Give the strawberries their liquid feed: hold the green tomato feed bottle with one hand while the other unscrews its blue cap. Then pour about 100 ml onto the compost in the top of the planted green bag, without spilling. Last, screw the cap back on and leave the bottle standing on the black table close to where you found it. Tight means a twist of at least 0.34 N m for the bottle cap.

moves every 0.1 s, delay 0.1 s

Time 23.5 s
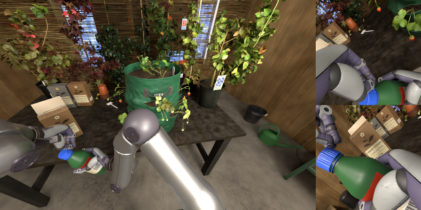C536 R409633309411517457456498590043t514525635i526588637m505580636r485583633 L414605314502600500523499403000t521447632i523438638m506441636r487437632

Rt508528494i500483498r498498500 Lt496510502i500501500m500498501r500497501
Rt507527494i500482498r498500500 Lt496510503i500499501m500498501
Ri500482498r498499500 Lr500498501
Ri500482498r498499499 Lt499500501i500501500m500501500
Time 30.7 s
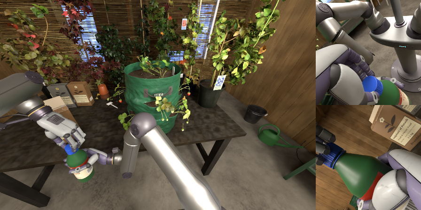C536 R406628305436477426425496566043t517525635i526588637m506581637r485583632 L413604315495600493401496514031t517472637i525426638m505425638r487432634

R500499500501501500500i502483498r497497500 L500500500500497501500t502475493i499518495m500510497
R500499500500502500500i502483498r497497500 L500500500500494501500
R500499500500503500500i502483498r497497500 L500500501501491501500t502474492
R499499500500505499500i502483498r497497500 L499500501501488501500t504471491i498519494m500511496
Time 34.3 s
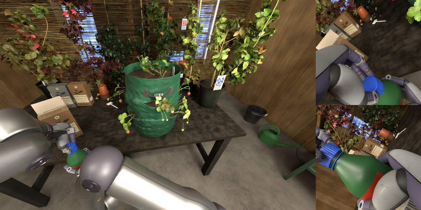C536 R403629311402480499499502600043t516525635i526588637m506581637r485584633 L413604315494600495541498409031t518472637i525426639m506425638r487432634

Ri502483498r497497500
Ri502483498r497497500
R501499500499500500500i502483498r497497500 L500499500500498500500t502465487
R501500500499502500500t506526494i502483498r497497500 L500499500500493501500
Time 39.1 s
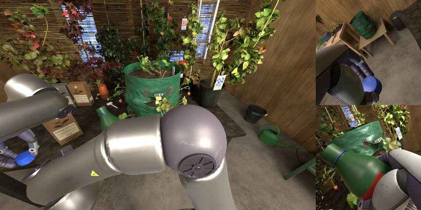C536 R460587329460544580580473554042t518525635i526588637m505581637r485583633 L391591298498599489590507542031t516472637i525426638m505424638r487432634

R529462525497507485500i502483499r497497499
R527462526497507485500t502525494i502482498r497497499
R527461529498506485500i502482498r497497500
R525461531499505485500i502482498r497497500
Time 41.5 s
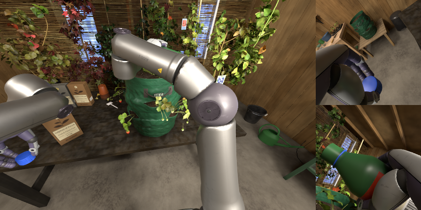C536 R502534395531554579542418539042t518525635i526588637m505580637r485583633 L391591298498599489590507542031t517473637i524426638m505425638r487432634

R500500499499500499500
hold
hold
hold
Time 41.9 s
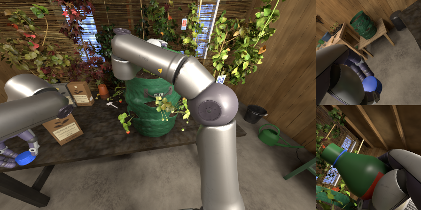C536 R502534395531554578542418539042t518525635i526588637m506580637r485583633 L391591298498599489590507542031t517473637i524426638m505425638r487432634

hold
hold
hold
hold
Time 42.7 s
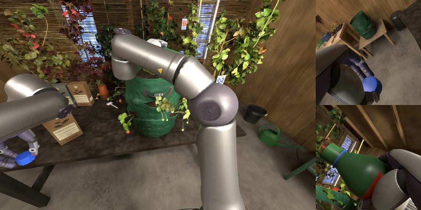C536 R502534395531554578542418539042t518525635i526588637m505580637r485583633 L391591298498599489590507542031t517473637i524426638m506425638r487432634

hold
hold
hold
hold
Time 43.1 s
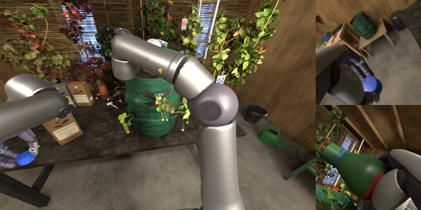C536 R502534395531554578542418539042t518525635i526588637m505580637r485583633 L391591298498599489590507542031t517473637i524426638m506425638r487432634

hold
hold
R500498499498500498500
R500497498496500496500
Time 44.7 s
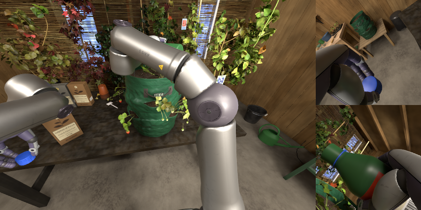C536 R502532393538558572531418549042t518525635i526588637m506580637r485583633 L391591298498599489590507542031t517473637i524426638m505425638r487432634

hold
hold
hold
hold
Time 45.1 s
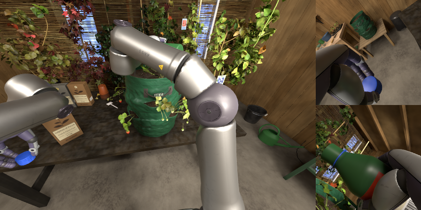C536 R502532393538558572531418549042t518525635i526588637m506580637r485583633 L391591298498599489590507542031t517473637i524426638m505425638r487432634

hold
hold
hold
hold
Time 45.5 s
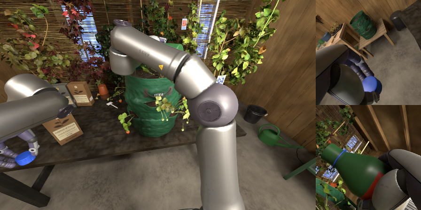C536 R502532393538558572531418549042t518525635i526588637m506580637r485583633 L391591298498599489590507542031t517473637i524426638m506425638r487432634

hold
hold
hold
hold
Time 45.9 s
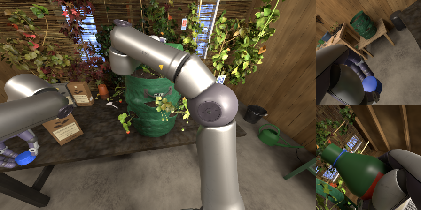C536 R502532393538558572531418549042t518525635i526588637m506580637r485583633 L391591298498599489590507542031t517473637i524426638m506425638r487432634

R501498500500501499500
R501498499499501498500
hold
hold
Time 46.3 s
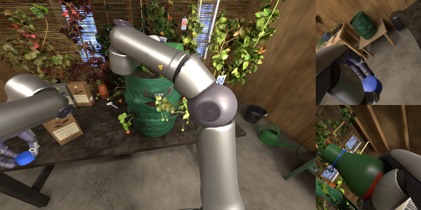C536 R503532392540557571530418549042t518525635i526588637m505580637r485583633 L391591298498599489590507542031t517473637i524426638m505425638r487432634

R500499500
Lt502466487
hold
hold
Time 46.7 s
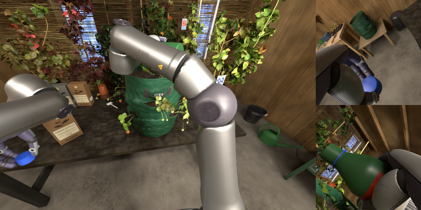C536 R503532392540557571530418549042t518525635i526588637m506580637r485583633 L391591298498599489590507542031t515473637i524427638m505425638r487432634

hold
Lt505465488
hold
hold
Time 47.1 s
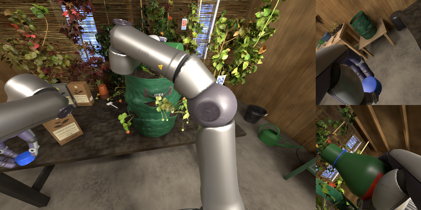C536 R503532392540557571530418549042t518525635i526588637m506580637r485583633 L391591298498599489590507542031t515473637i524427638m506425638r487432634

hold
R500500500501500501500
R499501500503500503500
R498502499505500507500
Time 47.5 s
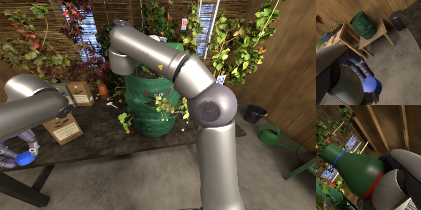C536 R502532393539557573532418547042t518525635i526588637m506580637r485583633 L391591298498599489590507542031t515473637i524427638m506425638r487432634

R497503496506499510500
R496502488506499513500
R493502478506499515500 Lt506464487
R488506467504499515500
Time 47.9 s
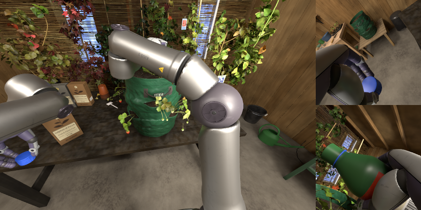C536 R500533388527555579546421539042t518525635i526588637m505580637r485583633 L391591298498599489590507542031t515473637i524427638m506425638r487432634

R485512460501498515500
R484519458500498514500
R484526459500498513500
R482531459499497513500
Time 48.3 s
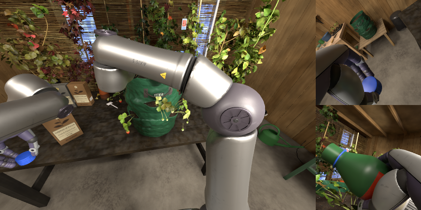C536 R493541370512557582561431539042t518525635i526588637m505580637r485583633 L391591298498599489590507542031t516473637i524427638m505425638r487432634

R482533460498497512500
R482534462498497512500
R480536463499496512500
R479537464499496513500
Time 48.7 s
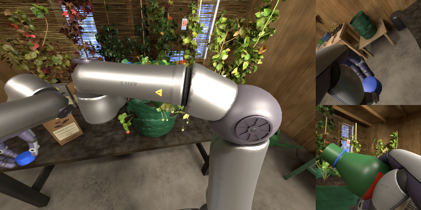C536 R484556354497557582571443542042t518525635i526588637m505580637r485583633 L391591298498599489590507542031t516473637i524427638m506425638r487432634

R478537466499496513500
R477538467500495513500
R475538468501495513500
R475537471501494514500
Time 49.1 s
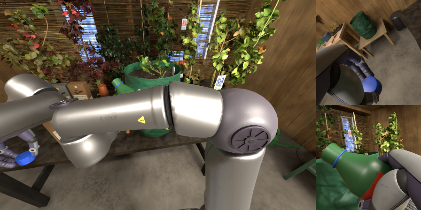C536 R475570341481553583577456546042t518525635i526588637m505580637r485583633 L391591298498599489590507542031t516473637i524427638m505425638r487432634

R473538472500494514500
R471539473501493514500
R468538476502493514500
R468536479502492514500
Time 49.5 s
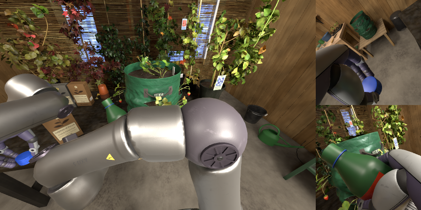C536 R462586329462544582580471552042t518525635i526588637m506580637r485583633 L391591298498599489590507542031t516473637i524427638m506425638r487432634

R466536481502492514500
R464536484503491514500
R462536487504491514500 Lt506464487
R461536489504491514500
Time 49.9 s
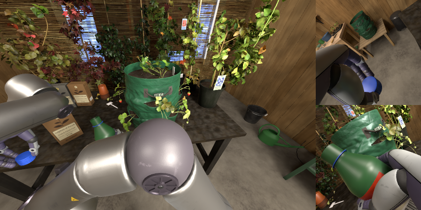C536 R446601322444529578577485561042t517525635i526588637m506580637r485583633 L391591298498599489590507542031t516473637i524427638m506425638r487432634

R460535492505490513500 L501500500
R460533495506490513500 L506500504
R458533497506489513500 L512501510
R459531498506490513500 L522501518
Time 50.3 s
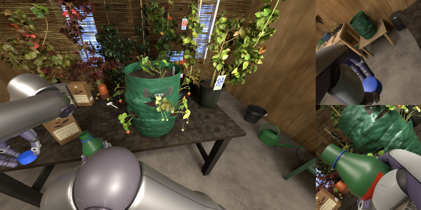C536 R428615318429509570570494571042t517525635i526588637m506580637r485583633 L393591299498599489590507542031t517473637i524427638m505426637r487432634

R460529499506490513500 L531501524
R463526500505491512500 L535501527
R469520500504493510500 L535502527
R478513500502495507500 L530505523
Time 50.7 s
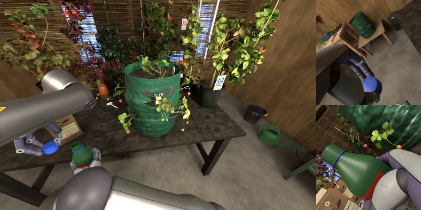C536 R411627317420489559560500580042t517525635i526588637m506580637r485583633 L406592309498599489590507542031t517473637i524427638m505426637r487432634

R487507500501497504500t504533490i498478497m500490497r500495500 L522508517
R494503500 L511510509
R498500500 L503512503
L500510500
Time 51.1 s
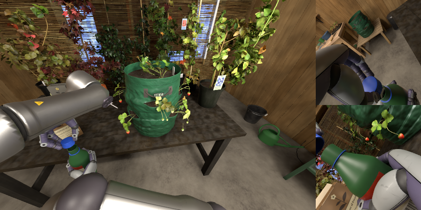C536 R406630316419483556557502582042t517526635i526588637m505580637r485583633 L413595316498599489590507542031t517473637i524427638m506426637r487432634

L500507500
hold
hold
hold
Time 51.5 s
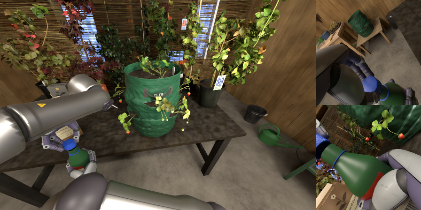C536 R406630316419483556556502583042t517526635i526588637m505580637r485583634 L413598316498599489590507542031t517473637i524427638m506426637r487432634

hold
hold
hold
hold
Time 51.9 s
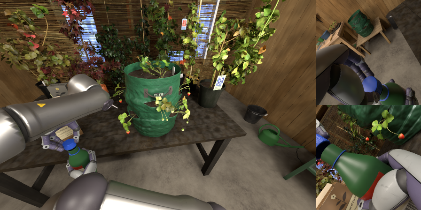C536 R406630316419483556556502583042t517526635i526588637m506580637r485583634 L413598316498599489590507542031t517473637i524427638m506426637r487432634

hold
hold
hold
hold
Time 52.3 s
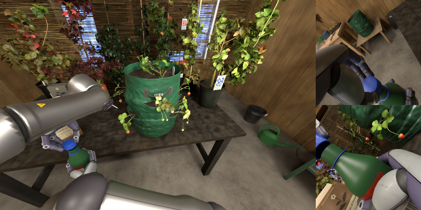C536 R406630316419483556556502582042t517526635i526588637m505580637r485583634 L413598316498599489590507542031t517473637i524427638m506426637r487432634

hold
Rt505532490r500494499 Lt504464487m500514494
hold
L500501500501500500500
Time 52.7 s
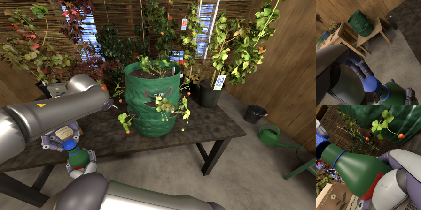C536 R406630316419483556556502582041t518526635i526588637m505580637r485583633 L413598316498599489590507542031t517473637i524427638m506426637r487432634

L500501499502500500500
L501501499504500501500
L502502499505500502500
L502503498505500502500
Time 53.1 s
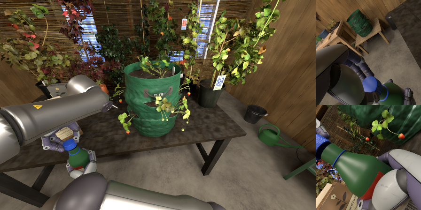C536 R406630316419483556556502583041t518526634i526588637m506580637r485582633 L414598316497600493590506543031t517473637i524427638m505426637r487432634

L501503499505501501500
L501501499504501501500
hold
L500500500
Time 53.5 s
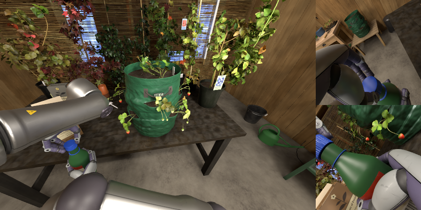C536 R406630316419483556556501583041t518526634i526588637m506580637r485582633 L414599315495600499591505542031t517473637i524427638m505426637r487432634

hold
hold
hold
L501501500501500501500
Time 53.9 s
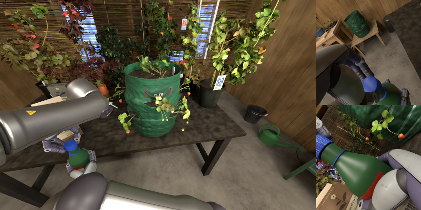C536 R406630316419483556556501582041t518526634i526588637m505580637r485582633 L414599315495600499591505542031t517473637i524427638m505426637r487432634

hold
L501501499501500501500
L500502499
L500503500
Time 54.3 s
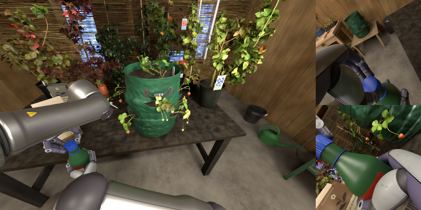C536 R406630316419483556556501583041t518526634i526588637m505580637r485582633 L414600315493600501590506542031t517473637i524427638m506426637r487432634

L499504500
L500505500
Rt503532491 L500505500
L500506500
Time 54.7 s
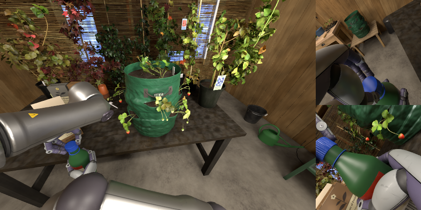C536 R406630316419483556556502582041t518526634i526588637m505580637r485582633 L414602315493600500590506542031t517473637i524427638m505426637r487432634

L500506499
L500505500
L499504500
L499505500
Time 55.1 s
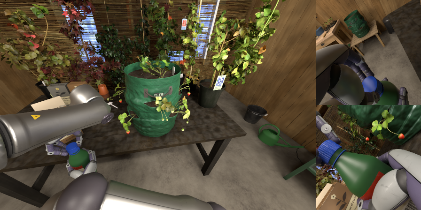C536 R406630316419483556556502583041t518526635i526588637m506580637r485582633 L414604315494600500590506542031t517473637i524427638m506426637r487432634

L500504500
R500499500 L500500500
hold
hold
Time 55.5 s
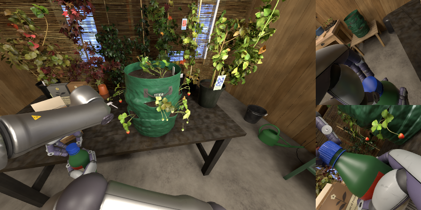C536 R406630316419483556556502583041t518526635i526588637m506580637r485582633 L414605315494600500590506542031t517473637i524427638m505426637r487432634

hold
hold
hold
R500500500499497500500 L501500500500505500500
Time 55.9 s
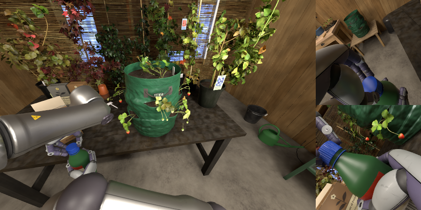C536 R406630316419483556556502582041t518526635i526588637m505580637r485582633 L414605315494600500590506542031t517473637i524427638m506426637r487432634

R500500499500494500500 L501500500500510500500
R500499498500491500500 L500500500499516500500t503464487
R500499499500489500500 L499500500499522499500
R500499499501486500500 L500500500499527499500
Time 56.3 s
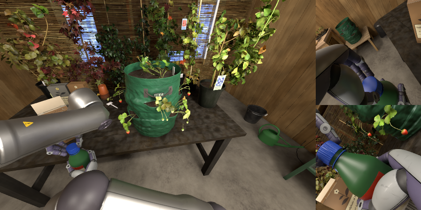C536 R405630316413483545546502589041t518526635i526588637m505580637r485582633 L414605315494600501598505521031t517473637i524427638m505426637r487432634

R500500498501484500500 L499501500499530499500
R500500498500483500500 L500500500498531499500
R500499498500483501500 L499500500498533499500
R501499498501483501500 L500500500499533499500
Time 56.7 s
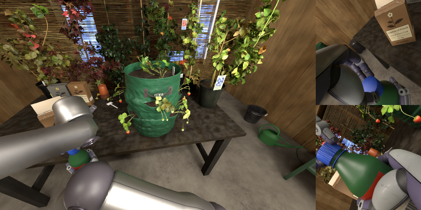C536 R405630314404482522522501597041t518526635i526588637m506580637r485582633 L414605316496600500597504475031t517473637i524427638m505426637r487432634

R501499497501482500500 L499500499499532499500
R501499498500482500500 L500500500499532499500
R501500498500483501500 L499500500498532499500
R501500498501483501500 L499501500498532499500
